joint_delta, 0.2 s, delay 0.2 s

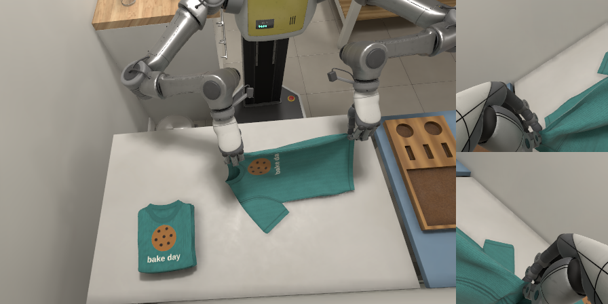R joints 54 56 -42 123 50 -91 61, 642 -209 183, 0 0 -100, 100 10 0, 0, tips 19 50 131, 25 61 135, 7 57 134, -11 54 132. L joints 71 59 -63 130 52 -92 89, 607 159 183, -1 0 -100, -100 -9 1, 0, tips 19 -49 131, 25 -63 135, 5 -59 134, -11 -57 131. Torso joints 650. Base. Camera 1007 -203 938, -45 -3 -89, 9 99 -8

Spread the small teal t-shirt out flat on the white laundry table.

R474485480481460529493500t504534479i495475488m499490495r500501500 L467488479484448522498500t504466479i496526488m500511495r500500500 B500500500
